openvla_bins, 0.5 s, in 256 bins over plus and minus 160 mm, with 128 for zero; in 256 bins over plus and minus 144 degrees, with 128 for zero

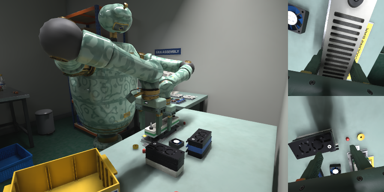R 24 123 618, 1 97 22, -77 -13 62, 64. L 98 156 831, 1 98 21, -77 -13 62, 56. Base. Camera 1179, -1 -98 -22

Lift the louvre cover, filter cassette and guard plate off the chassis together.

128 128 128 128 128 128 149 128 88 119 128 128 128 98 128 128 128
